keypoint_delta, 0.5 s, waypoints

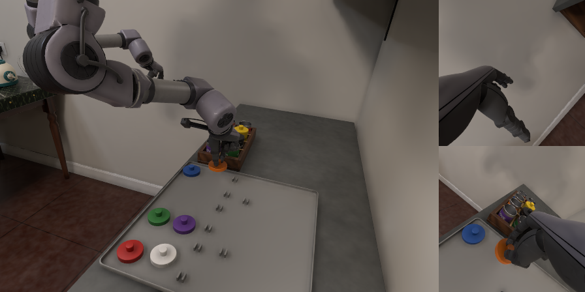R 16 428 714, -1 100 0, 25 0 97, 8, tips 15 34 124, 21 57 125, 5 57 125, -11 40 61, -27 38 55. L -298 372 1298, -31 89 33, -50 14 -85, 96, tips 15 12 123, 26 -105 124, 5 -106 125, -16 -106 122, -40 -102 103. Base. Camera 503, 2 47 88, 100 -5 0

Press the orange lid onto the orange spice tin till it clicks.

R502458611507500507496500492t503525490i499486494m500486493r500501496l500502496 L500500501500499500500499500 B500500500
